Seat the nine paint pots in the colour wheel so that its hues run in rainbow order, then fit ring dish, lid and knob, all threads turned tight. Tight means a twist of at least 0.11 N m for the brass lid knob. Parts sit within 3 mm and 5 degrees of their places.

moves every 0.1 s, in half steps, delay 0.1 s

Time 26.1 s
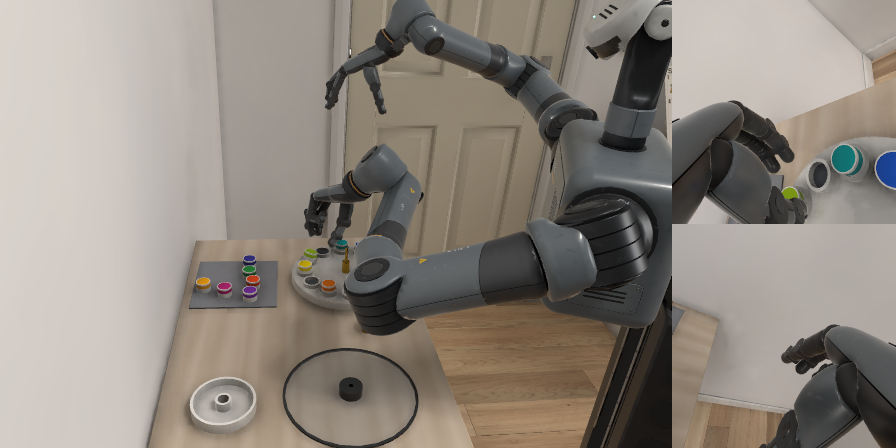C527 R518590559501600500405501531096t517487622i529606623m506607625r482607621e618578584 L501650516475595483566504425036t516480623i526427625m506427624r487460566e523618417

L485506487e495492487
L495502497e497496497
hold
hold
L497510497
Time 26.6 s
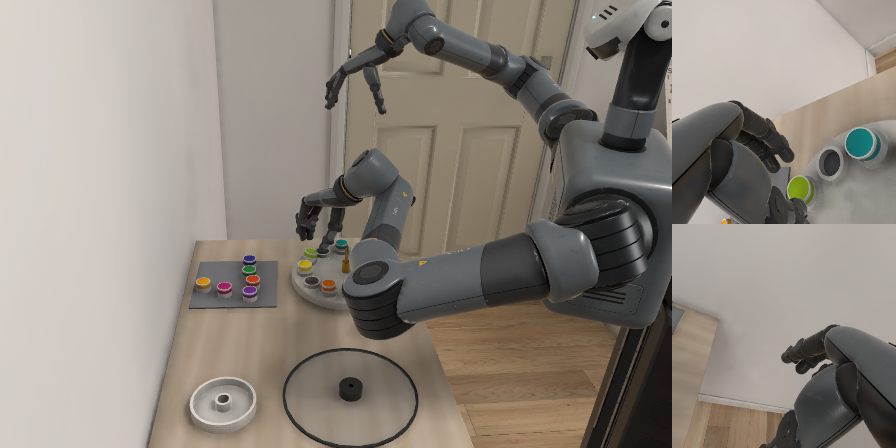C527 R518590559501600500405501531096t517487622i529606624m506607625r482607621e618578584 L498651514475595483566504425036t516480623i526427625m506427624r487460566e522617414

L492522494
L492526494498500500500
L493524495
L495518497
L497512497
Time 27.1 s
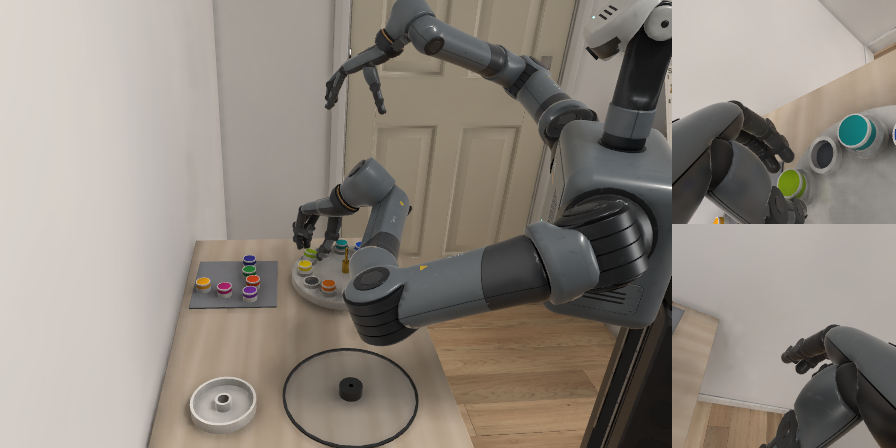C527 R517590559501600500405501531096t517487622i529606624m506607625r482607621e618578584 L496656513475595482566503425036t516480623i526427625m506427624r487460566e523619413

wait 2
L500500500
hold
Lt500497500i500503500m500502500
Lt500492500i499509500m500508500
Lt500496500i500504500m500503500
